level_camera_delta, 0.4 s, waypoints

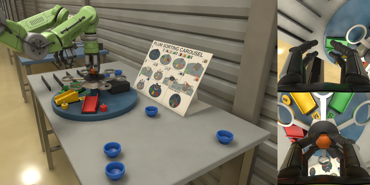R -221 328 1062, 1 100 0, -3 0 100, 15, tips 19 -16 145, 18 15 145, -18 14 144, -18 -14 144. L -394 327 1189, 0 100 0, 89 0 -46, 31, tips 19 24 147, 18 -23 146, -18 -24 147, -18 23 147. Base. Camera 489, 0 39 92, 100 0 0

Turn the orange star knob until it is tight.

R498499498500613500485t499530482i500458470m500461474r500540472 L500500499500500500501t500501500i500500500m500500500r500500500 B500500500
